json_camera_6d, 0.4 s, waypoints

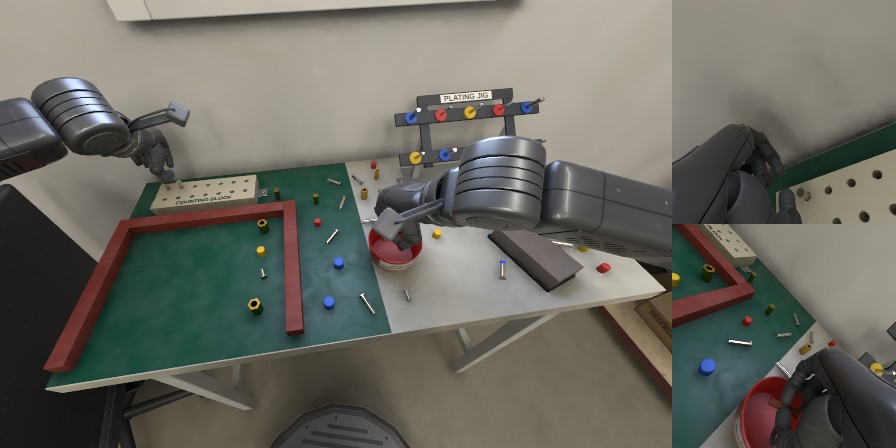R 96 23 448, 2 65 76, -40 -70 60, 0, tips 18 37 106, 19 54 107, 6 45 63, -10 42 56, -22 42 50. L -346 -107 547, -2 57 82, 36 77 -53, 7, tips 18 -31 106, 18 -63 107, 6 -43 74, -10 -40 66, -22 -39 60. Base. Camera 406, -2 -65 -76
{"right": {"position": [0.096, 0.023, 0.448], "rotation": [-0.917, 0.312, -0.246, -0.397, -0.696, 0.598], "gripper": 0.000, "thumb": [0.018, 0.037, 0.106], "index": [0.019, 0.054, 0.107], "middle": [0.006, 0.045, 0.063], "ring": [-0.010, 0.042, 0.056], "little": [-0.022, 0.042, 0.050]}, "left": {"position": [-0.346, -0.107, 0.547], "rotation": [0.934, -0.280, 0.223, 0.357, 0.770, -0.528], "gripper": 0.007, "thumb": [0.018, -0.031, 0.106], "index": [0.018, -0.063, 0.107], "middle": [0.006, -0.043, 0.074], "ring": [-0.010, -0.040, 0.066], "little": [-0.022, -0.039, 0.060]}, "base": [0.000, 0.000, 0.000]}

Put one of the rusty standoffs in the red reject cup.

{"right": {"position": [0.097, 0.028, 0.454], "rotation": [-0.917, 0.312, -0.247, -0.398, -0.696, 0.598], "gripper": 0.000, "thumb": [0.018, 0.037, 0.105], "index": [0.019, 0.054, 0.107], "middle": [0.006, 0.045, 0.063], "ring": [-0.010, 0.043, 0.056], "little": [-0.021, 0.041, 0.051]}, "left": {"position": [-0.346, -0.107, 0.547], "rotation": [0.934, -0.280, 0.223, 0.357, 0.771, -0.528], "gripper": 0.007, "thumb": [0.018, -0.031, 0.106], "index": [0.018, -0.062, 0.107], "middle": [0.006, -0.044, 0.074], "ring": [-0.010, -0.040, 0.066], "little": [-0.021, -0.039, 0.060]}, "base": [0.000, 0.000, 0.000]}
